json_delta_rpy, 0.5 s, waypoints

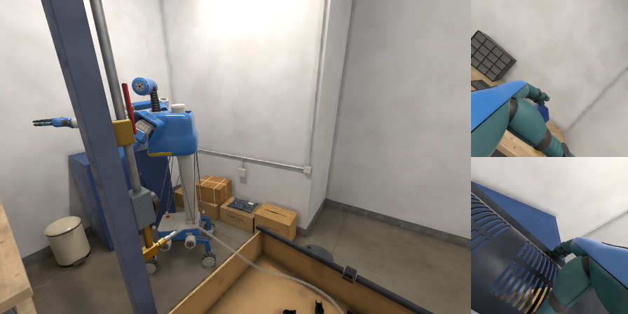R 390 -402 209, -5 13 -99, 12 -98 -13, 96, tips 15 -23 117, 21 112 121, 4 114 121. L 617 256 395, 95 -30 -3, -30 -95 -8, 96, tips 15 12 123, 21 -106 124, 4 -106 125. Base. Camera -374 1536 552, -9 -94 -33, -99 11 -3

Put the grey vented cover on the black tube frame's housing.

{"right": {"position": {"x": -0.1, "y": 0.3, "z": 0.9}, "rotation": {"roll": 0.2, "pitch": -0.2, "yaw": 0.1}, "thumb": {"thumb_x": -0.8, "thumb_y": 21.6, "thumb_z": 6.0}, "index": {"index_x": -1.1, "index_y": -17.7, "index_z": 4.9}, "middle": {"middle_x": 0.3, "middle_y": -13.5, "middle_z": 2.8}}, "left": {"position": {"x": 0.0, "y": 0.2, "z": 0.0}, "rotation": {"roll": 0.0, "pitch": -0.1, "yaw": 0.1}}, "base": {"forward": -17.6, "left": 30.4, "turn_left": 11.8}}
